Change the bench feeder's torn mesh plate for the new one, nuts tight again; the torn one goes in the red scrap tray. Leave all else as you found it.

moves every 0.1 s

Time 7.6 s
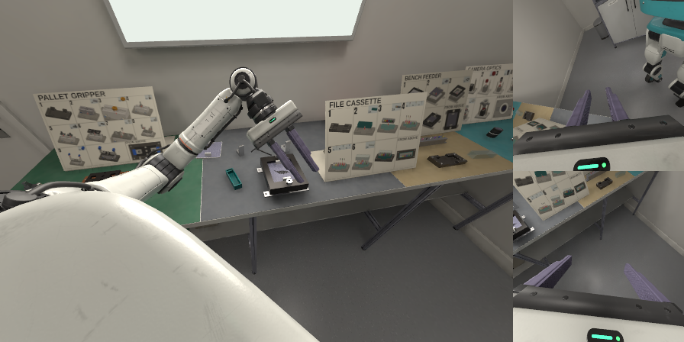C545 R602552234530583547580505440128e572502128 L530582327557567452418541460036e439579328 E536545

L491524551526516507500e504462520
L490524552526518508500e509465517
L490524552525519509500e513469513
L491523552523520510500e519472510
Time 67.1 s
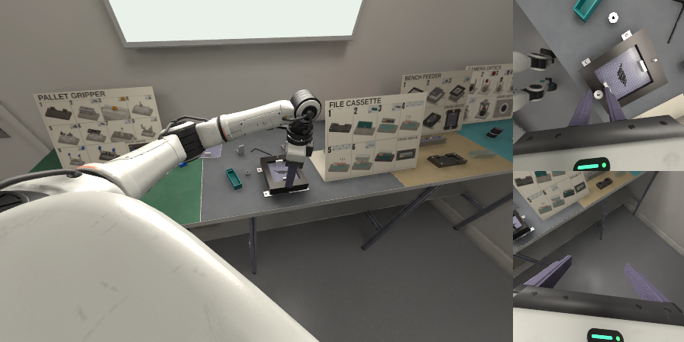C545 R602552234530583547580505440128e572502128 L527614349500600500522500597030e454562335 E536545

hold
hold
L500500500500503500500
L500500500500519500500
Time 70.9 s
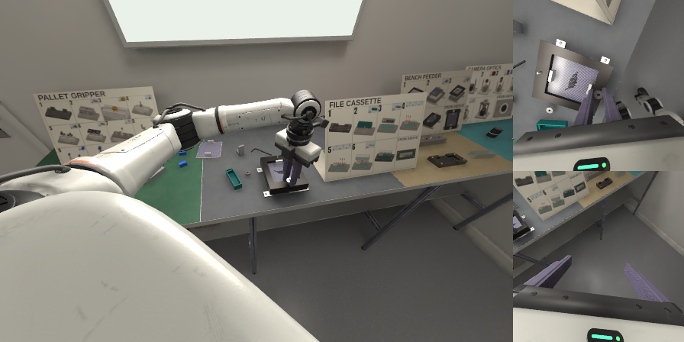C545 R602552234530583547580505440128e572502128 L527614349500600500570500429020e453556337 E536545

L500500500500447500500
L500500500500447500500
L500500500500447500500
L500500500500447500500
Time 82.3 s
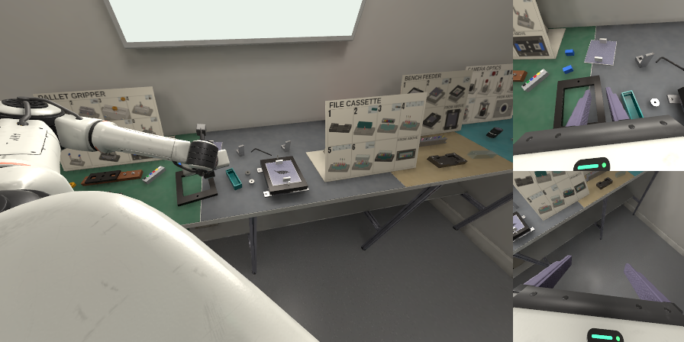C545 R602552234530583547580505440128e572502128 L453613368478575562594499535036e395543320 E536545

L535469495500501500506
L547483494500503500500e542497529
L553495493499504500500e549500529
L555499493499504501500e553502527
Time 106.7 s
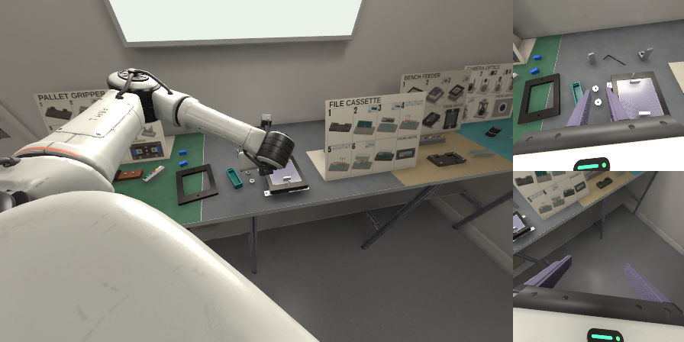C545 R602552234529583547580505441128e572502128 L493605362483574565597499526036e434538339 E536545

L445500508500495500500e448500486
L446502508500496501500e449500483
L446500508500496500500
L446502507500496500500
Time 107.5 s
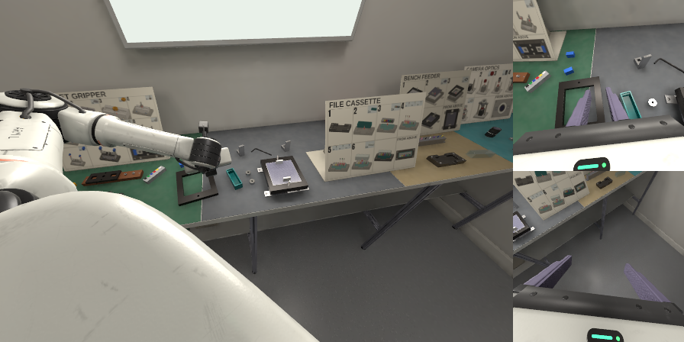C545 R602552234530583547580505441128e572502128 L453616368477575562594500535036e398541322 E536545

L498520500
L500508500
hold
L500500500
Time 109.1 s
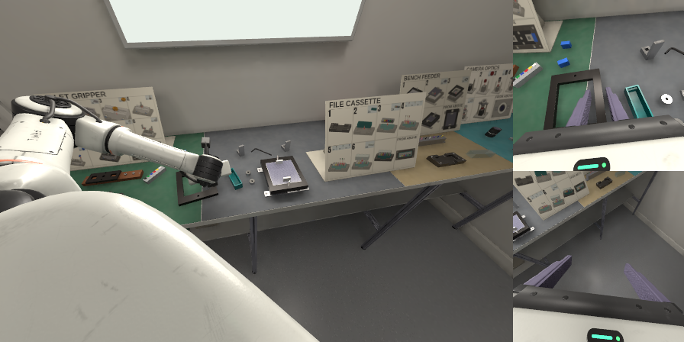C545 R602552234530583547580505440128e572502128 L452627369476574562593500536036e401544324 E536545

hold
hold
L500500500500500500464
hold
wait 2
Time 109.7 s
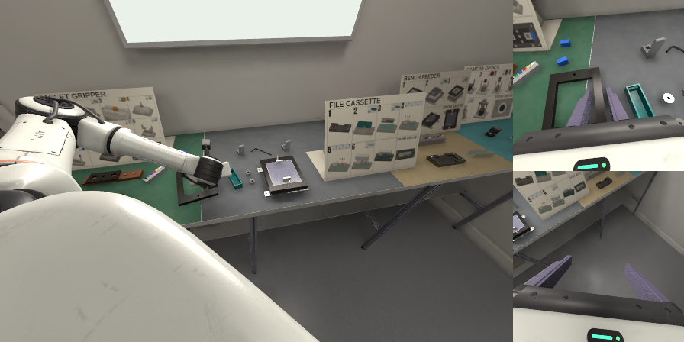C545 R602552234530583547580505440128e572502128 L452628369476574563594500535030e401544325 E536545

hold
hold
hold
hold
L500489500
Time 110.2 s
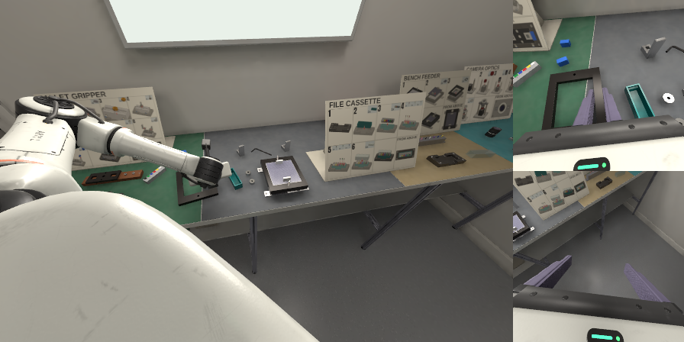C545 R602552234530583547580505440128e572502128 L452628368476575562594500535020e401544324 E536545

L500477500
L501461500
L505451500
Re500501500 L521456501501501501500e511488509
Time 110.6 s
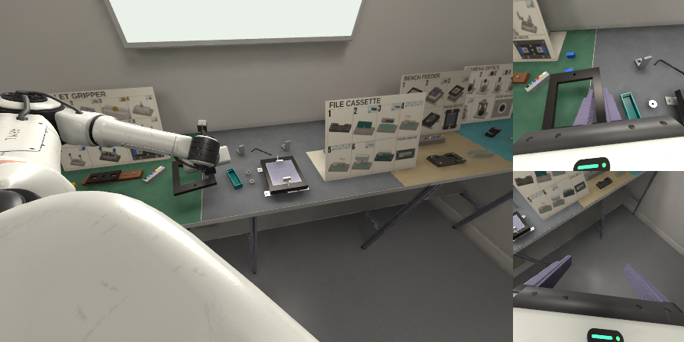C545 R602552234530583547580505440128e572502128 L454611369477575562593499535020e397541322 E536545

L537468502501502501500e530488522
L548482503501503501500e543491528
L554493503500503501500e550495528
L556498503500504501500e554498525
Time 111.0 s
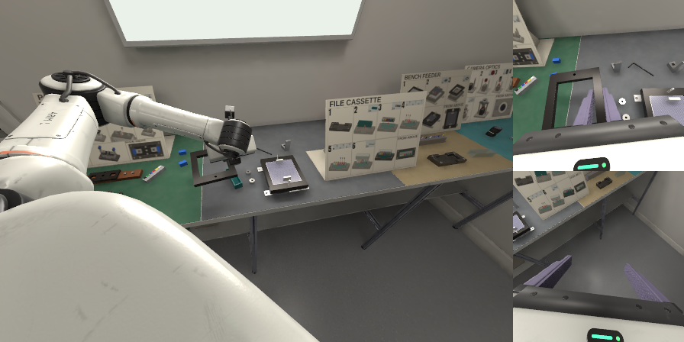C545 R602551234530583547580505440128e572502128 L476604370479574563595500532020e414536332 E536545

L556499503500504500500e553497518
Re500501500 L555500502500504500500
L555499502500504500500
L556498502500504500500
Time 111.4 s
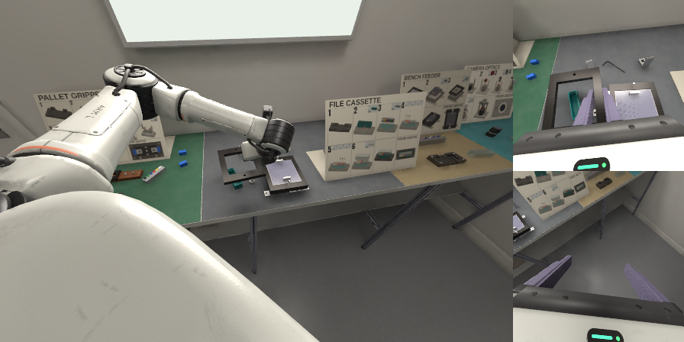C545 R602552234530583547580505440128e572502128 L500604371482575564596500527020e437535339 E536545

L555500502500504501500
L555498502500504500500
L555499502500504500500
L554499503500504500500
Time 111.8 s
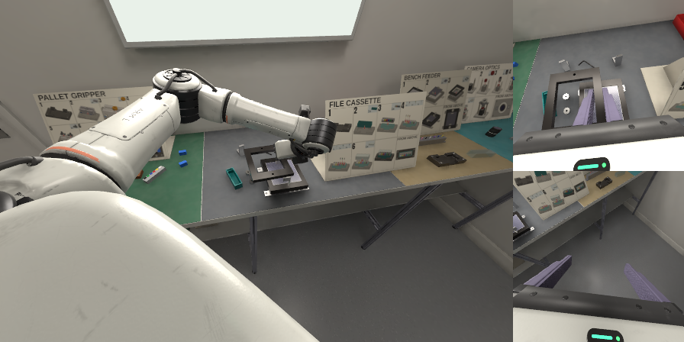C545 R602552234530583547580505440128e572502128 L525605372485575564598500522020e459537338 E536545

L551501502500504500500
L535508501501503500500
L517514501501502500500
L505510501
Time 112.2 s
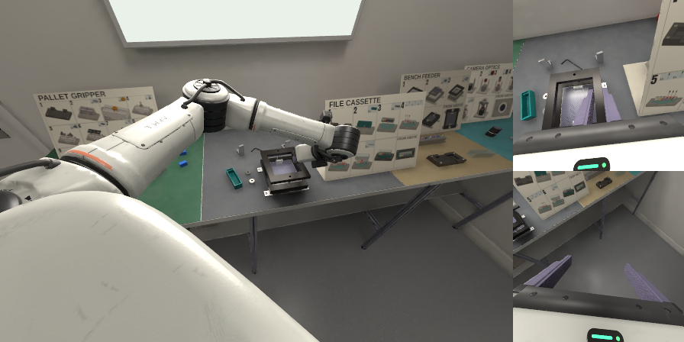C545 R602552234530583547580505440128e572502128 L538609372488575565598499519020e473540335 E536545

hold
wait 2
L499499500
hold
L499499500500500502500
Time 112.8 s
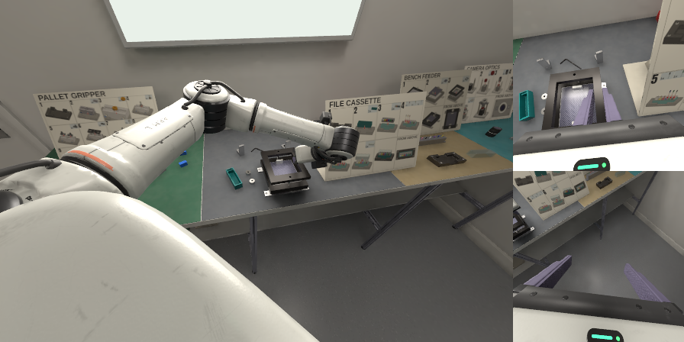C545 R602552234530583547580505440128e572502128 L538609372488575565598499518020e473541335 E536545

hold
hold
L499499499
L499501499
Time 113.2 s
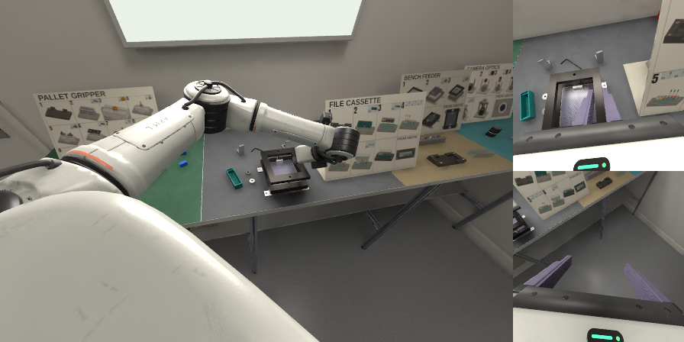C545 R602552234530583547580505440128e572502128 L538609372488575565598500518020e473541335 E536545

L500503499
L500504499
L500505499
L500505499
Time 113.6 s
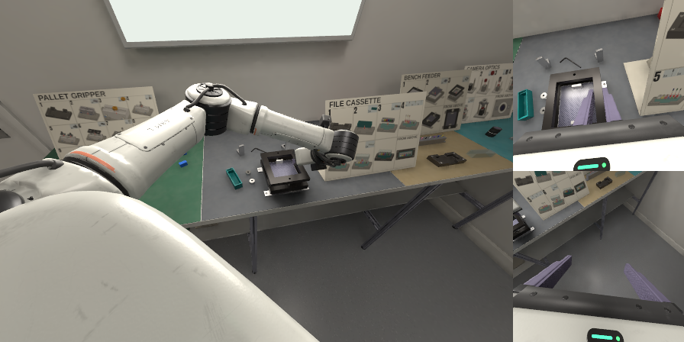C545 R602552234530583547580505440128e572502128 L538612372488575565598500519020e473542334 E536545

L500505499501500500500
L500504500
L499504500
L499504499
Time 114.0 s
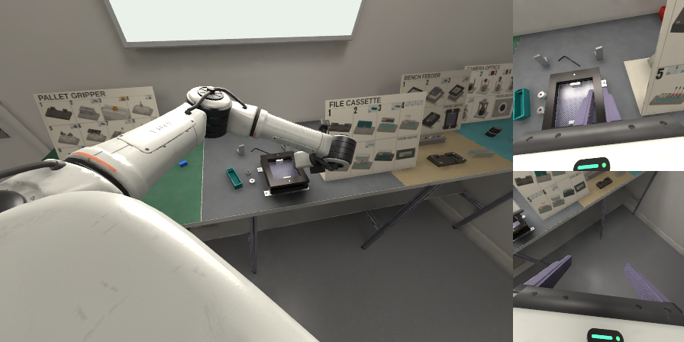C545 R602552234530583547580505440128e572502128 L538614372488574566598499519020e473544334 E536545

L500505499
L500505499
L500504500
L499503500
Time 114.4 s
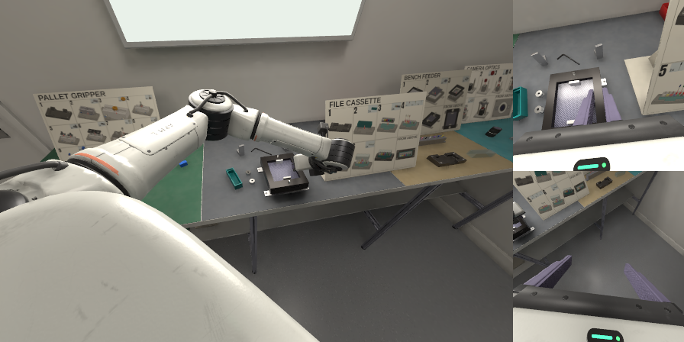C545 R602552234530583547580505440128e572502128 L538617372488574566598499519020e474545334 E536545

hold
L500501499
hold
hold
L500499500500500501500
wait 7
L500500500500500500516
hold
hold
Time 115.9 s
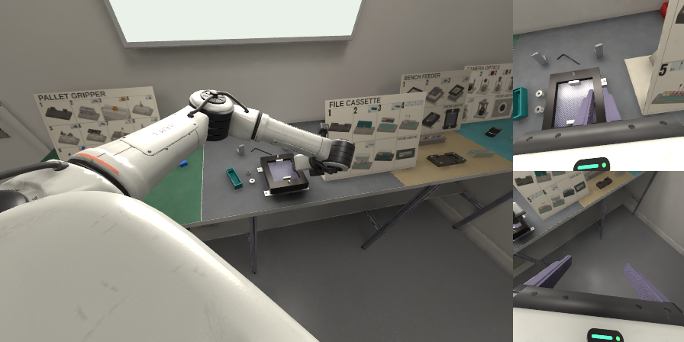C545 R602552234530583547580505440128e572502128 L538617372488574566598500519020e474545334 E536545

hold
hold
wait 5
L500500499
L501500499500500499500
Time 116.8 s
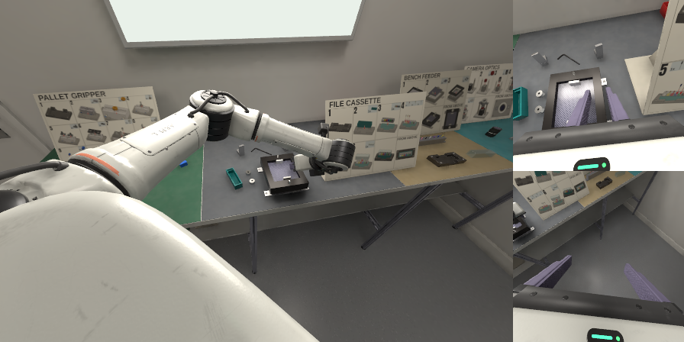C545 R602552234530583547580505440128e572502128 L538617372487574566598500519036e475545334 E536545

hold
hold
L499491500
L495481500498500500500
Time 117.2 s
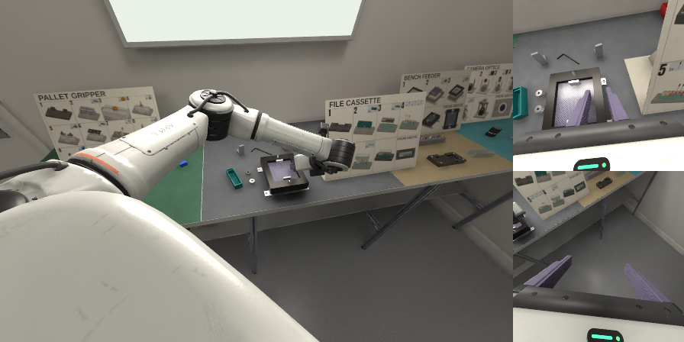C545 R602552234530583547580505440128e572502128 L538615372488574566598499519036e474544334 E536545

L483475501492503501500
L470475502486507502497
L458485502480514506500
L451497501476522509500
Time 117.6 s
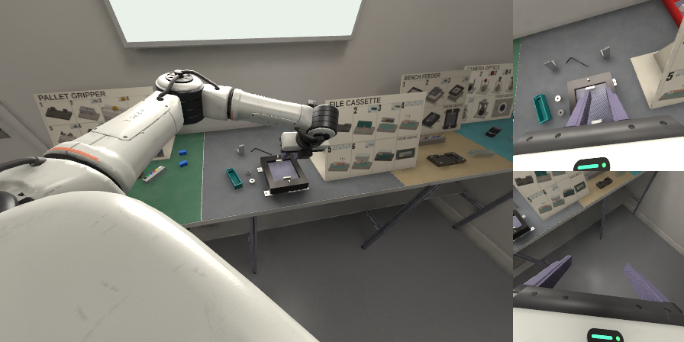C545 R602552234529583547580505441128e572502128 L526606373491585551600506506036e457537339 E536545

L448502502475526508500
L448503502476527507500
L449503501477529504500
L451507501478530502500
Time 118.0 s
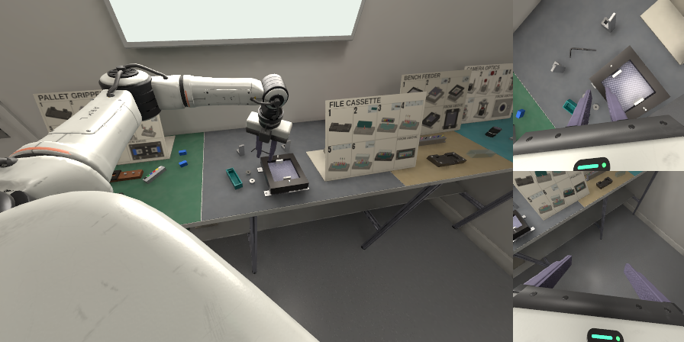C545 R602552234529583547580505441128e572502128 L503607373497598520592510462033e433536338 E536545

L460521501482530501500
L471533500487529501500
L484533500493526501500
L495525500498521500500
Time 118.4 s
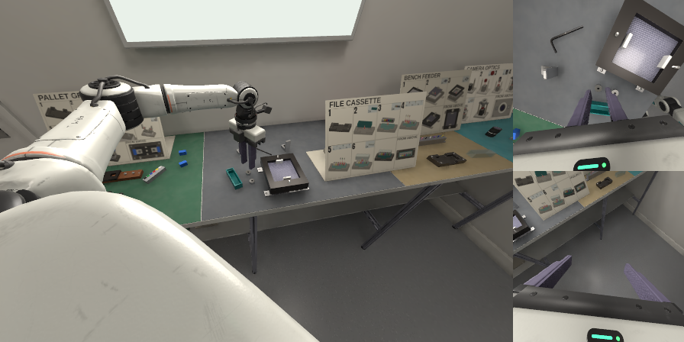C545 R602552234530583547580505441128e572502128 L490618374500600500567500426033e425541336 E536545

L500513500500512500500
hold
hold
L500500500
L500501500
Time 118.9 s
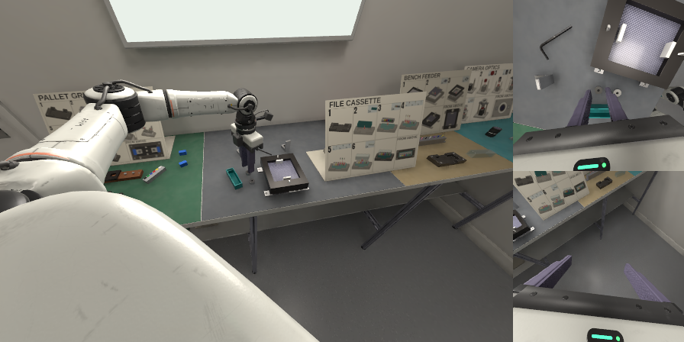C545 R602552234530583547580505440128e572502128 L490622374500600500559500419033e425543336 E536545

L500508500
L500514500
L500517500501500500500
L500515500
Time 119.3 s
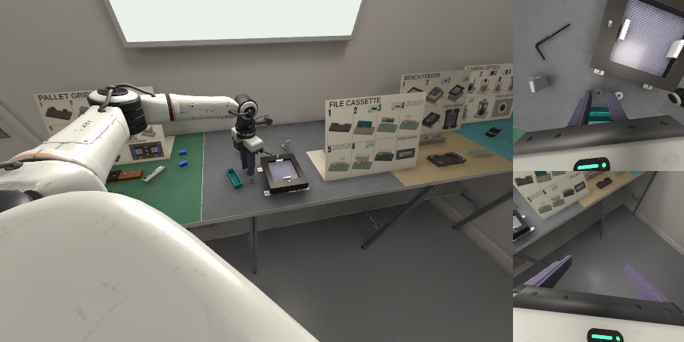C545 R602552234530583547580505440128e572502128 L490627374500600500559500419033e426545337 E536545

L500509500
hold
hold
L500500500500500500467
hold
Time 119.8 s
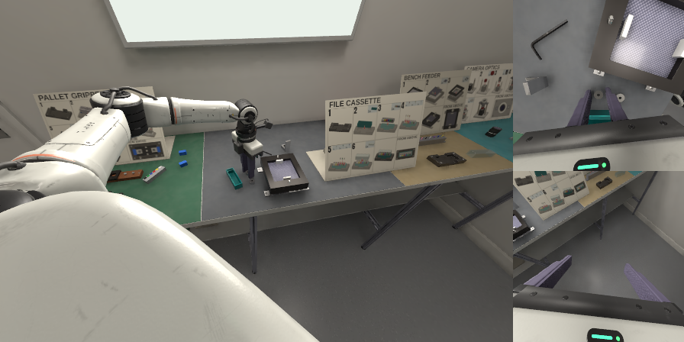C545 R602552234530583547580505440128e572502128 L490629374500600501559500419033e426545337 E536545

hold
hold
hold
hold
L500492500500488500500e501495501
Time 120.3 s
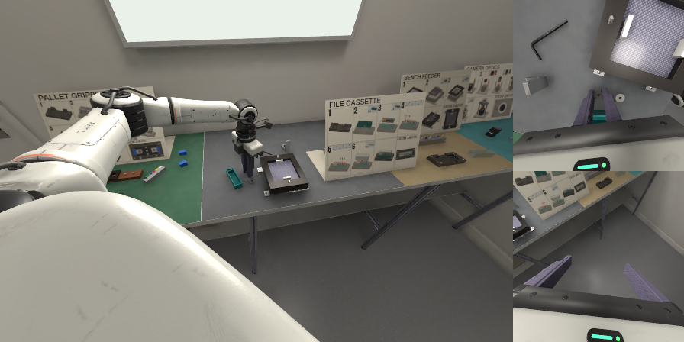C545 R602552234530583547580505440128e572502128 L490629374500600501559500419020e426545337 E536545

L500484500500475500500e500491501
L500475500500462500500
L500468500500453500500
L503464501500449500500
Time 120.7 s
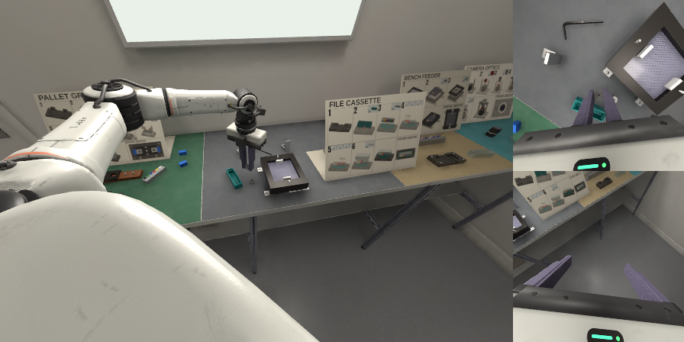C545 R602552234530583547580505440128e572502128 L490619374500600501592500461020e425541336 E536545

L507466502500448500500
L515472505500448500500
L523479508499448500500e526491506
L530489511500447500500e533493506
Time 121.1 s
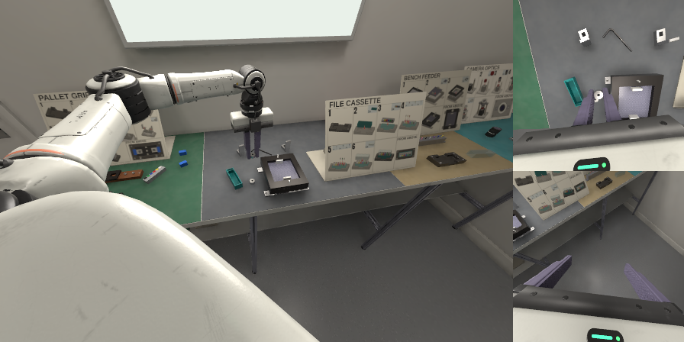C545 R602552234530583547580505440128e572502128 L496607376500600500592500539020e431537338 E536545

L534496513501447500500e537497505
L535500513501448500500e540499503
L535500514500448499500
L534502513501448499500
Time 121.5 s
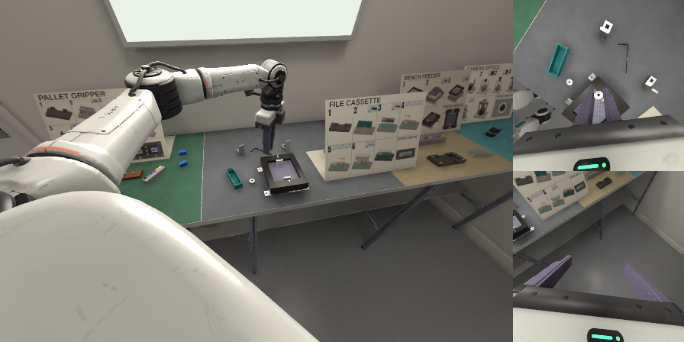C545 R602552234530583547580505440128e572502128 L511605382500600499536501593020e449536339 E536545

L530505511501450500500
L519510507501458500500
L508512503501470500500
L502508502501484499500
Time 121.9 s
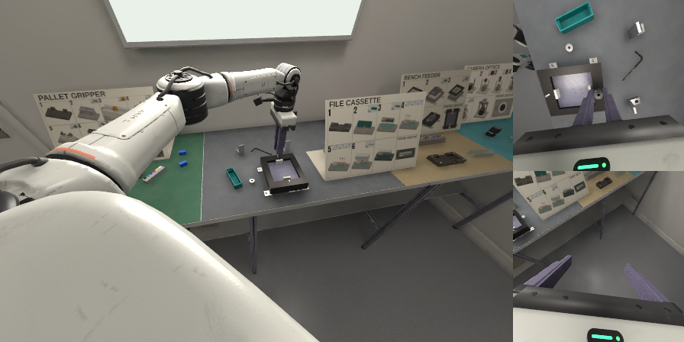C545 R602552234530583547580505440128e572502128 L520609385499600500474500597020e461538338 E536545

L501503501500495499500
hold
hold
hold
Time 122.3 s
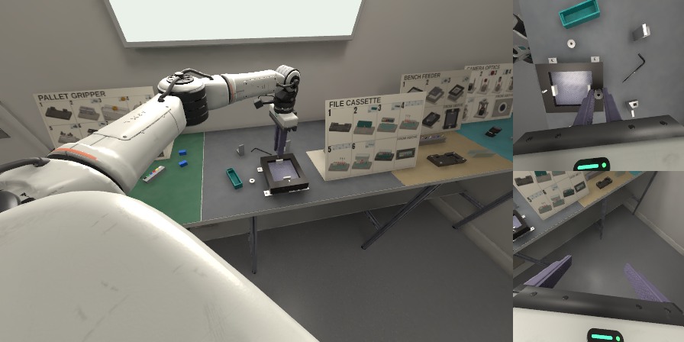C545 R602552234530583547580505440128e572502128 L520610385500600500470500595020e461539338 E536545

L499502500
L499504499
L499506499
L499505500
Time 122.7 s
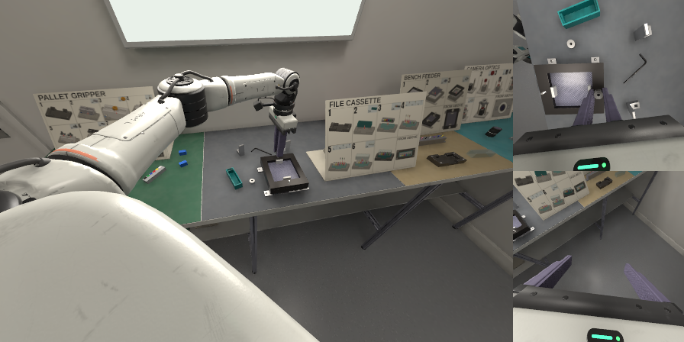C545 R602552234530583547580505440128e572502128 L520612385500600500470500595020e461540338 E536545

L500505500
L500505501
L500505500
L500504500
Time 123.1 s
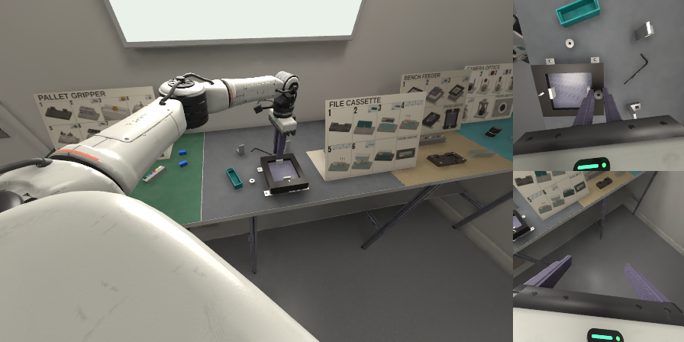C545 R602552234530583547580505440128e572502128 L520614385500600500470500595020e461541338 E536545

L500503500
hold
hold
L500501500500521501500
L500501500500542501500
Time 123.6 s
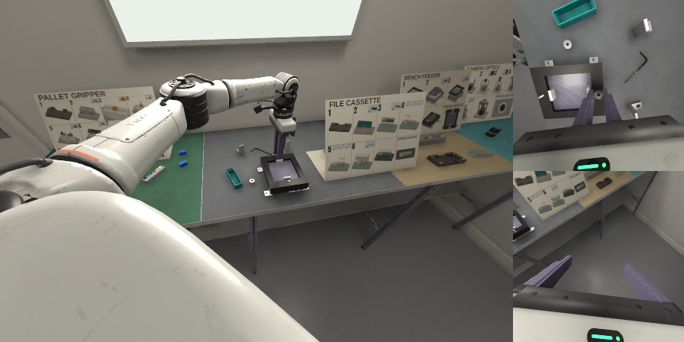C545 R602552234530583547580505440128e572502128 L520614385500600500474500596020e462541338 E536545

L500501500500552500500
L500501500500557500500
L500501499500559500500
L500501499500559500500
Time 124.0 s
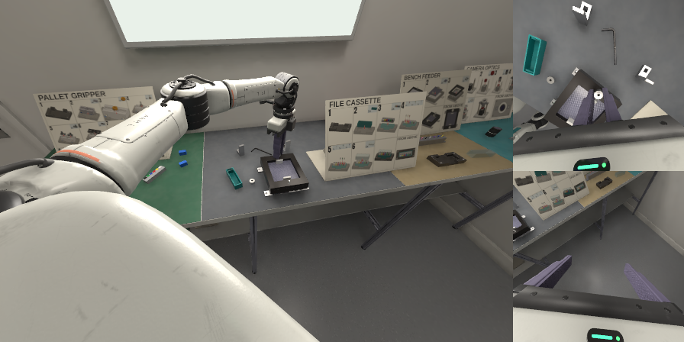C545 R602552234530583547580505440128e572502128 L520614385500600500561500579020e462541338 E536545

L500501499500559500500
L500501499500559500500
L500501499500558501500
L500501499500558500500
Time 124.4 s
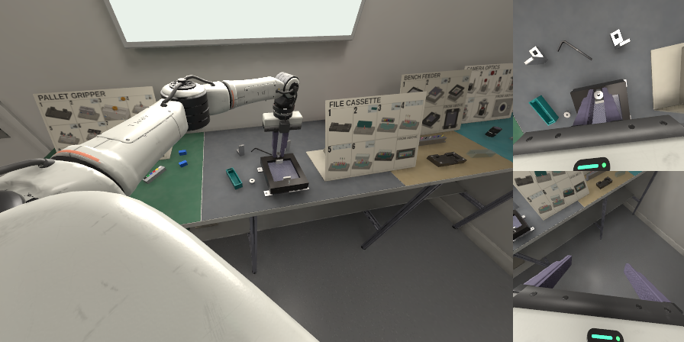C545 R602552234530583547580505440128e572502128 L520614385500600500600500502020e462542338 E536545

L499501499500559500500
L499501499500559501500
L499501499500559501500
L499501499499559501500
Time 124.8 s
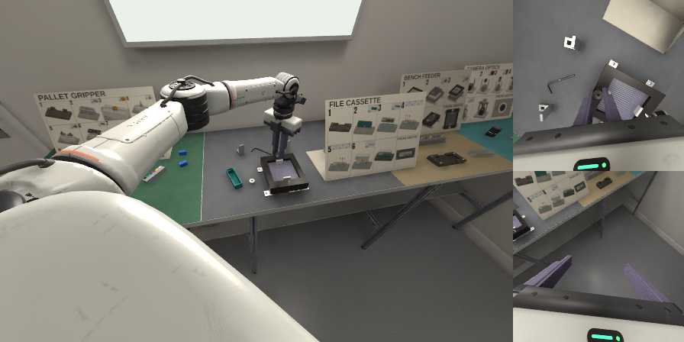C545 R602552234530583547580505440128e572502128 L520614385500600501564500423020e461542338 E536545

L499501499499559501500
L499501499500559501500
L499500500500558500500
L499500500500558501500
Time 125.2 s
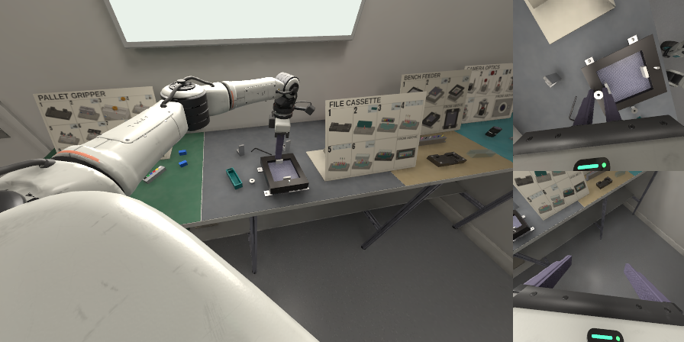C545 R602552234530583547580505440128e572502128 L520614385500600500479500402020e461542338 E536545

L499500500500559501500
L499500500500559501500
L499500500500559500500
L499500500500558500500
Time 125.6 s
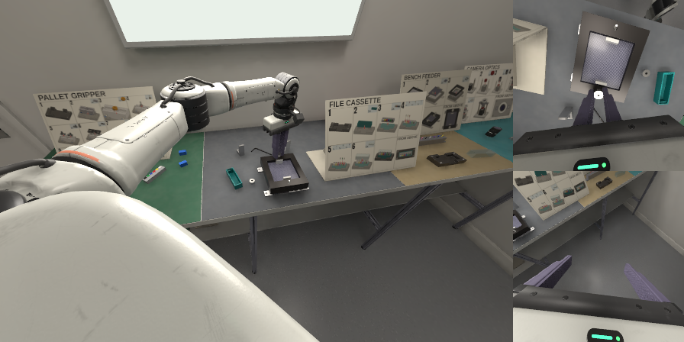C545 R602552234530583547580505440128e572502128 L520614385500600500411500455020e461542338 E536545

L500500500500558501500
L500500500500558501500
L500500500500555501500
L500500500500549501510
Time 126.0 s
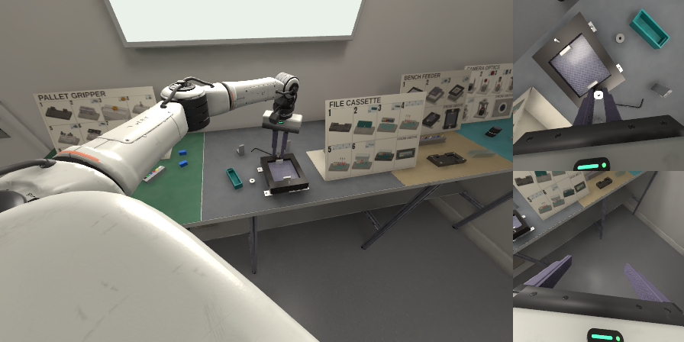C545 R602552234530583547580505440128e572502128 L520614385500600500408500539020e461542338 E536545

L500500500500529500500
L500500500500510500500
hold
L500500500500496501500
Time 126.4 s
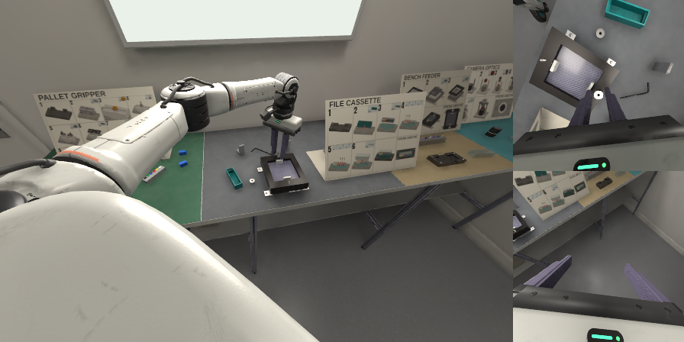C545 R602552234530583547580505440128e572502128 L520615385500600500422500562030e461543338 E536545

L500500500500479501500
L500500500500461500500e500497500
L500500500501450500500
L500499500500445500500
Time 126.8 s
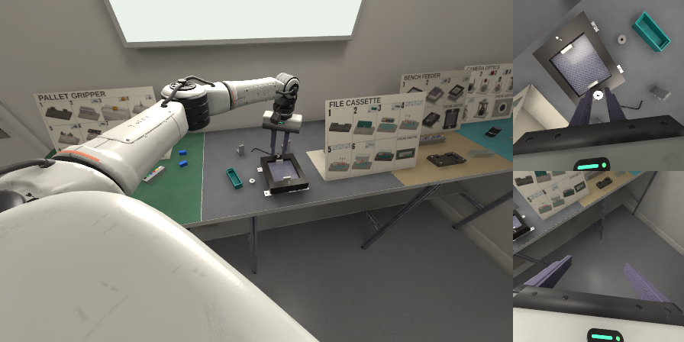C545 R602552234530583547580505440128e572502128 L520615385499600500401499515030e462542338 E536545

L501500500500444499500
L500500500500443499500
L499500501500443500500
L500500500500444500500
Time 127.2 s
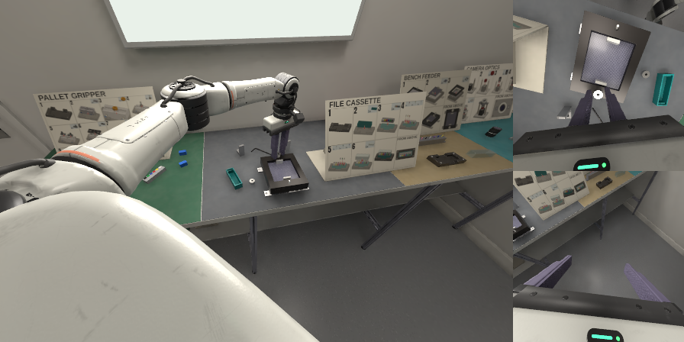C545 R602552234530583547580505440128e572502128 L520615385500600500424500435030e462542338 E536545

L501500500500444500500
L500500500500443500500
L500500500500443500500
L500500500500443500500
